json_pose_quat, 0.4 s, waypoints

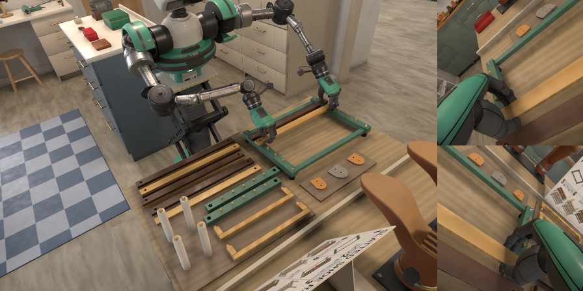R 528 80 66, 1 -1 -100, 100 0 1, 23, tips 14 27 125, 23 64 126, 6 65 125, -10 43 56, -22 42 51. L 526 417 65, 0 0 -100, -100 -1 0, 23, tips 15 -28 124, 24 -66 125, 7 -66 125, -10 -43 56, -22 -42 51. Base. Camera 1264 -509 839, -68 34 -65, 52 85 -11
{"right": {"position": [0.528, 0.080, 0.066], "rotation": [0.004, 0.706, 0.709, 0.000], "gripper": 0.023, "thumb": [0.014, 0.027, 0.125], "index": [0.023, 0.064, 0.126], "middle": [0.006, 0.065, 0.125], "ring": [-0.010, 0.043, 0.056], "little": [-0.022, 0.042, 0.051]}, "left": {"position": [0.526, 0.417, 0.065], "rotation": [0.000, 0.709, -0.705, 0.001], "gripper": 0.023, "thumb": [0.015, -0.028, 0.124], "index": [0.024, -0.066, 0.125], "middle": [0.007, -0.066, 0.125], "ring": [-0.010, -0.043, 0.056], "little": [-0.022, -0.042, 0.051]}, "base": [0.000, 0.000, 0.000]}

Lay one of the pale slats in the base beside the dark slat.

{"right": {"position": [0.528, 0.080, 0.064], "rotation": [0.004, 0.705, 0.709, 0.000], "gripper": 0.008, "thumb": [0.016, 0.036, 0.123], "index": [0.023, 0.057, 0.124], "middle": [0.006, 0.062, 0.124], "ring": [-0.010, 0.042, 0.056], "little": [-0.021, 0.042, 0.051]}, "left": {"rotation": [0.003, 0.708, -0.706, -0.002], "gripper": 0.009, "thumb": [0.016, -0.036, 0.122], "index": [0.023, -0.062, 0.124], "middle": [0.007, -0.062, 0.124], "little": [-0.021, -0.041, 0.052]}}
